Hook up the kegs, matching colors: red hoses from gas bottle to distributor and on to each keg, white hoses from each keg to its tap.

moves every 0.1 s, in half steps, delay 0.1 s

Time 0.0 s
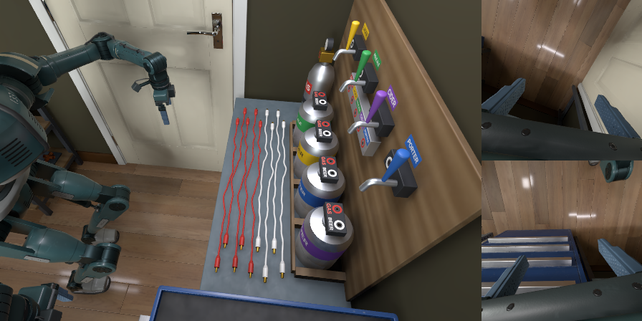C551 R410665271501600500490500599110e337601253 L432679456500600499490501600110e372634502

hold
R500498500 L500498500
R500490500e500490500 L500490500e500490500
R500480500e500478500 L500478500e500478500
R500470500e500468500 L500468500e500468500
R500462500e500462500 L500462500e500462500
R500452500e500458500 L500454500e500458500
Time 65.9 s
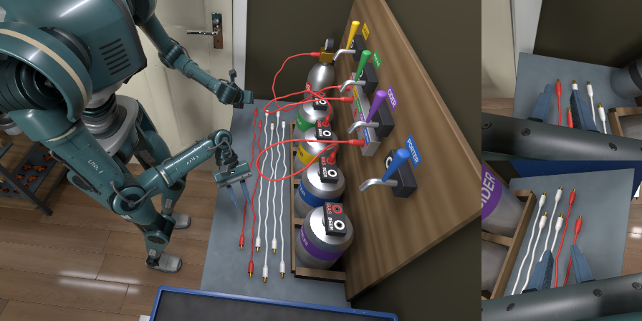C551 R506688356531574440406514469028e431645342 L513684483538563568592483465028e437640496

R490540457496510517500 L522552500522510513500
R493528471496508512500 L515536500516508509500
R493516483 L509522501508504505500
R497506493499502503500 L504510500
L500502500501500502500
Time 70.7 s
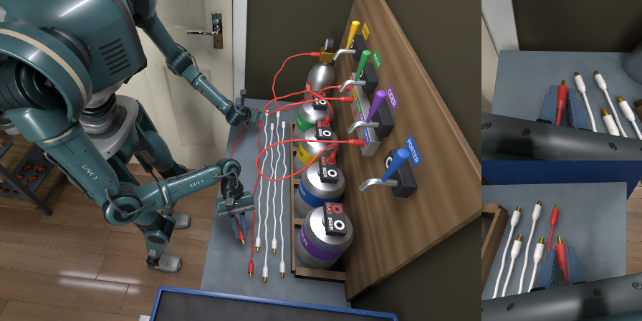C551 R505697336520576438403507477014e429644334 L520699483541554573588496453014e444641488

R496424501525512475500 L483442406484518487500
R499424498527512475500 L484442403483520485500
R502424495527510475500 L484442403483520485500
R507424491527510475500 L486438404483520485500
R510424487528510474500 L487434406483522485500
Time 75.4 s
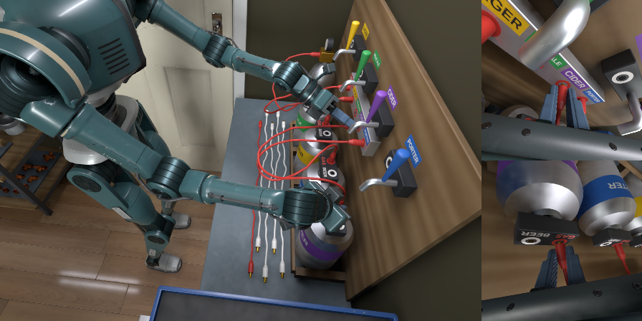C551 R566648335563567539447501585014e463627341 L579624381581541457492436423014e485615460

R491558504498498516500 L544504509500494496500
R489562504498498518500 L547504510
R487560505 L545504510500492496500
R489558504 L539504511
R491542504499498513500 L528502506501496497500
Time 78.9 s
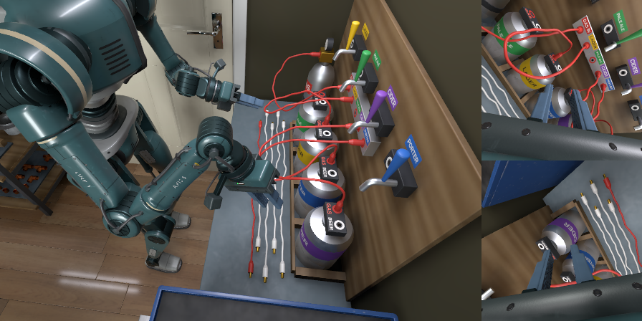C551 R520631325553583486425554538028e440638324 L517630410594535502527431433028e446644473

R465566509465494516500 L462580547505480524500
R469568508465494516500 L471584548507480523500
R472570506466494518500 L480586547508480525500
R475572503467494519500 L487586548509480524500
R477572502467492519500 L494584552509482524500
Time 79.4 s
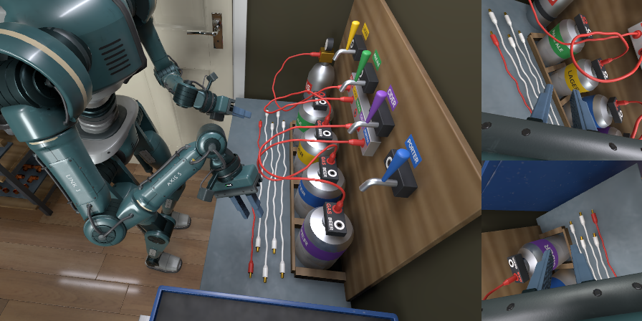C551 R511649328542582461416551516028e429640320 L509652422582554520553443437028e434647476

R481572501467492519500 L501582553510484526500
R486572501468492521500 L507580555510484526500
R489574500469492521500 L512578558510484526500
R493572498470492522500 L517574560511484523500
R495572498470492522500 L524568561511484523500
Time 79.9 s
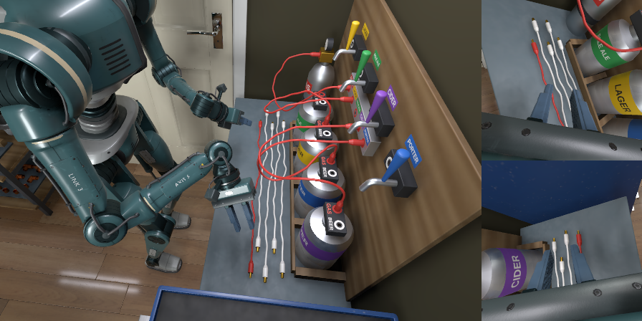C551 R507669328531574440407536497028e427641320 L510674437563568537573464442028e432647477

R499570496470492522500 L527564563512484525500
R502570495470490522500 L529562564512484525500
R508568493471490524500 L531558563512484525500
R510566492473490524500 L532552560511486523500
R512560491476490520500 L530544555512488519500
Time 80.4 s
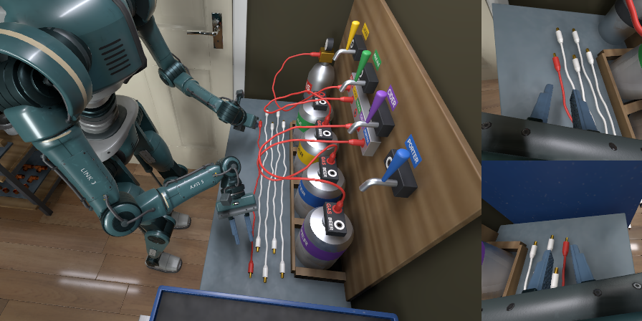C551 R507687326522561424402512482028e433641326 L518691454540574553587488451028e439646476

R510546492482492515500 L522532541510490515500
R509530494489494511500 L517520526506494510500
R506514498493496505500 L510510513
R502504499
L500500500500500500500
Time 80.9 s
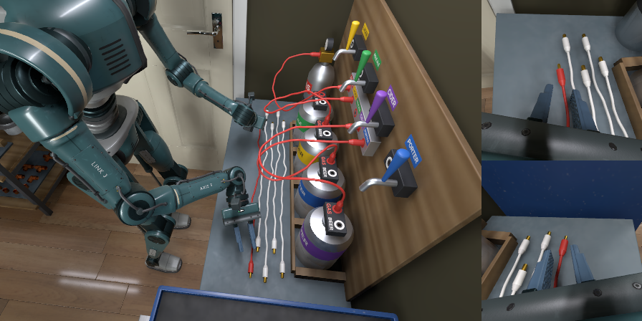C551 R510696325520552417403499476028e439641333 L522697462529574560590500456028e447644474

L500498500
hold
hold
R498500501
hold
hold
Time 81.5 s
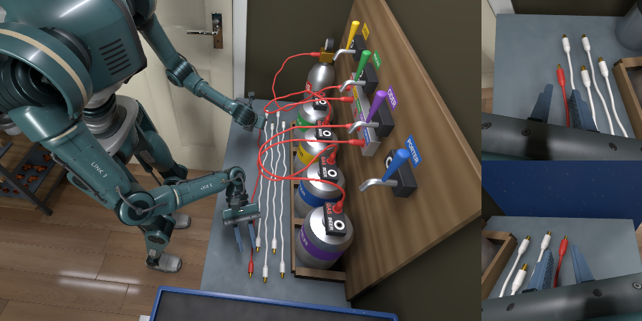C551 R509696325520553417403499476028e439641332 L522697462529574560590500456028e447644474

hold
R502506489 L504506509
R504512477 L510514520
R509520462 L517524532
R514528454502500499500 L520532540
R511532457 L516536535
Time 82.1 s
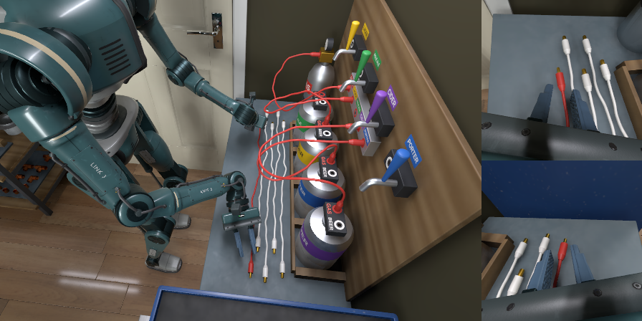C551 R510698320520553417403499476028e439641331 L524700466529574560590500456028e448643475

R507532469 L509534522
R505530485 L503528512
R502524495 L498524505
R501518502 L497516499
R500512500 L499510498
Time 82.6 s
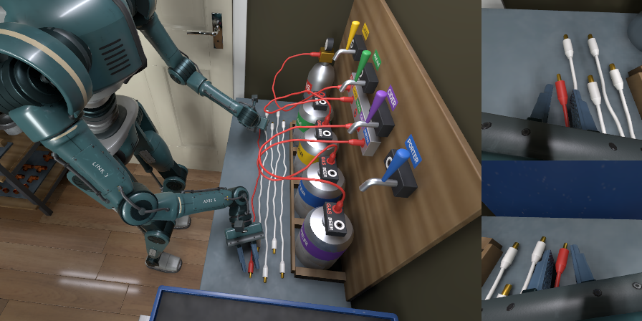C551 R512706313520553418403500476028e441640332 L526708471529574560590500456028e449643475

hold
hold
hold
R500506500503500501472
L499506498
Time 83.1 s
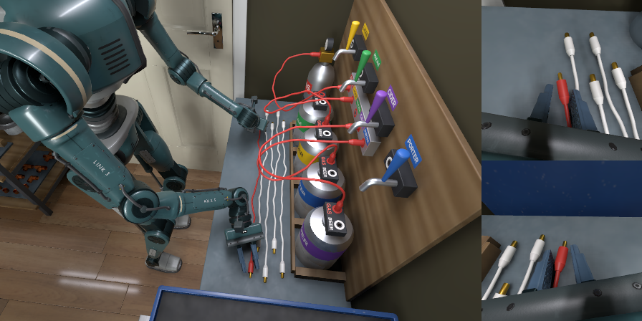C551 R512707314521553417403500476028e442640333 L526709471529574560590500456028e449643475

hold
hold
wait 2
L501508497498500501471
hold
hold
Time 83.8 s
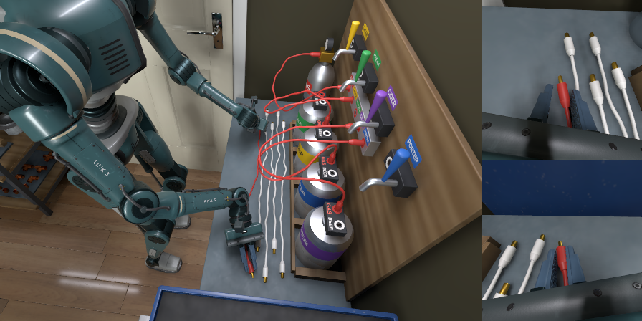C551 R512707314520553418403500476014e442640333 L526709471529574561590500456028e449643475

hold
hold
hold
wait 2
R498496501 L498498501
R494484500 L492486501
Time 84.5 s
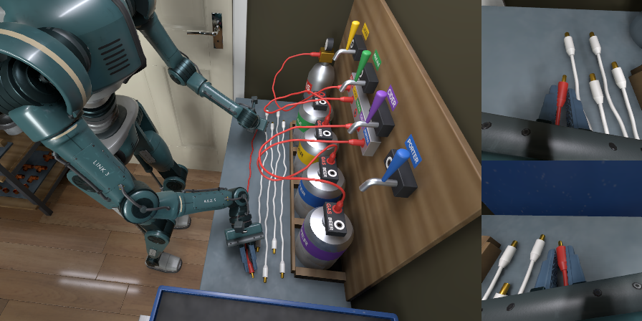C551 R512707314520553418403500476014e442640333 L526709471529574560590500456014e449643475

R488460503 L478466500
R479440506 L463450497499500498500
R472428511499498498500 L447444497496498495500
R463422516500496496500 L437444497491498493500
R460420524503492492500 L434442496482496488500
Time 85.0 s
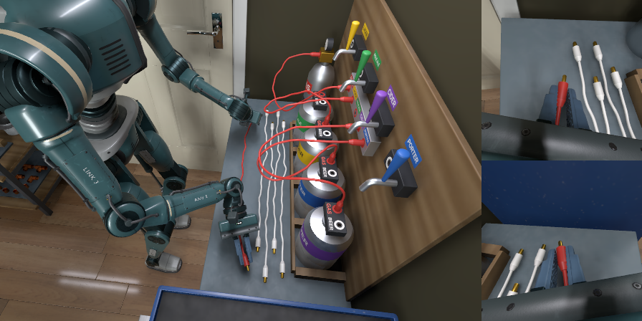C551 R507694316522554419403501475014e435640325 L517698470531575558590497457014e442644481

R463420532504488488500 L440436495476494483500
R471420537505484485500 L455426496471494481500
R484418541506482483500 L471420498469494482500e447492534
R496416545506480483500 L487412499467496483500e461490526
R505414545506480483500 L497408497467496483500
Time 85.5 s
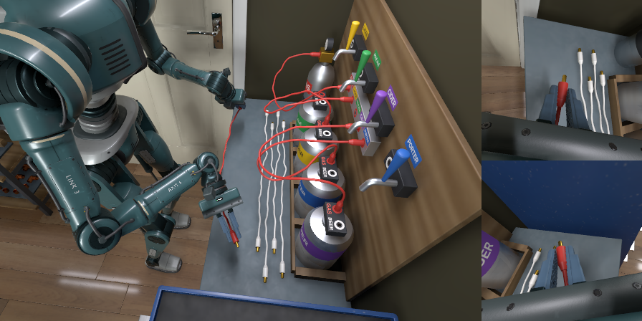C551 R500672325540554426409515462014e425639314 L505679470540582540590473465014e425643493

R511412545506480483500 L507406497467496483500
R516414545506480483500 L514408497467496483500
R521414548506480483500 L517408495466496485500
R525414548504478483500 L522408496464498486500
R529418551505476485500 L526410496465498488500e530504488
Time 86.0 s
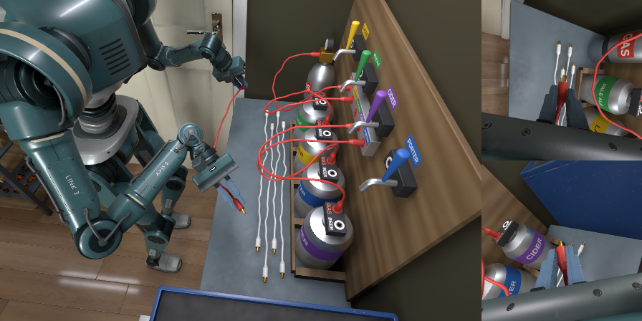C551 R504649337561550438421531447014e427636312 L508654469552584516585451480014e422641497

R532420554505476485500 L530410495466496490500e544506481
R535424557505476485500 L538412494464496490500e561504476
R539428560504476488500 L545416495463496493500e574500475
R543434565505474490500 L553422492464496495500e581492477
R548442567505474490500 L559428492464496497500e582476502
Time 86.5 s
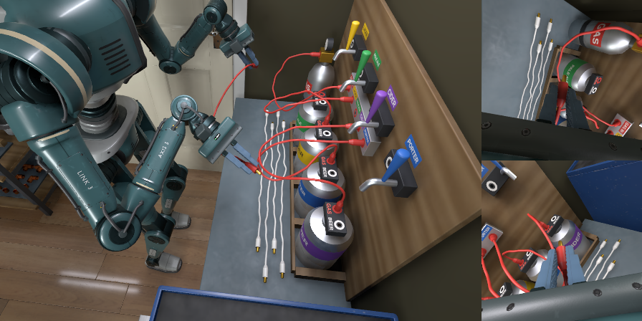C551 R513629352578543455439542433014e437635315 L517631468559580491581441501014e436642492

R554450571505474490500 L567436491463494499500e576460530
R557458574506474493500 L575446490462492502500e568454538
R561466575505472496500 L582460490464492506500e566462511
R564474571505472496500 L586472488464490508500
R566484571506472498500 L589488487465488509500
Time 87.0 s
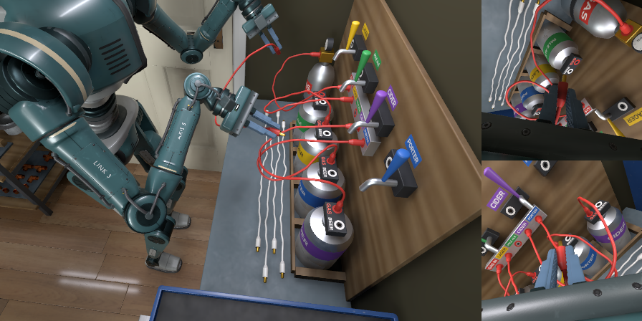C551 R528617371589540478459548422014e450632323 L537616465559574468581447525014e456633496

R569492572506472500500 L591502486468486511500
R572498569507472502500 L589522485468484512500
R576506563508472503500 L583536482471484514500
R581514554508474505500 L576550481472482515500
R583520547508474505500 L570560481474480517500e523494455
